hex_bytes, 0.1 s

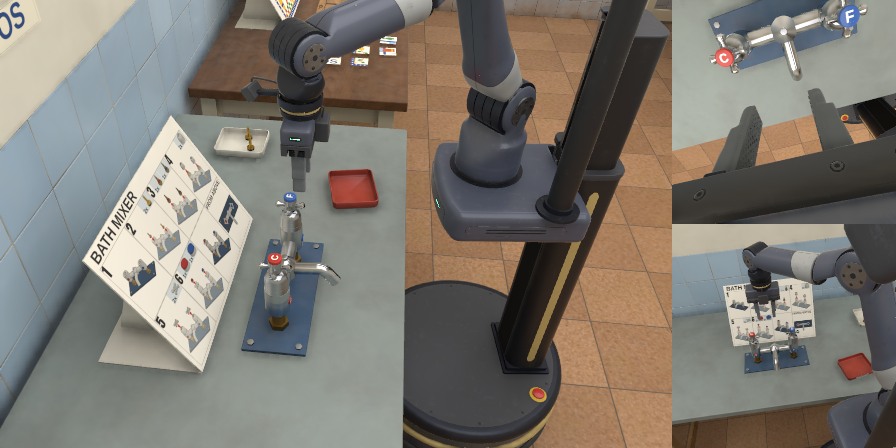R -44 600 802, 0 100 0, 10 0 99, 44. Base. Camera 1732, 1 66 75, 100 -2 0

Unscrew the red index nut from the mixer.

8147D77E37FD800939A24800800800
